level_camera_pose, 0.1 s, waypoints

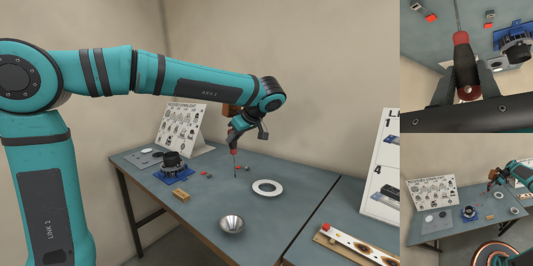R 102 231 682, -40 74 55, -80 0 -59, 31. Camera 399, -3 28 96, 99 11 0
R525558421460574555420500441031

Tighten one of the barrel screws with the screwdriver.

R525558421478595523429501430029
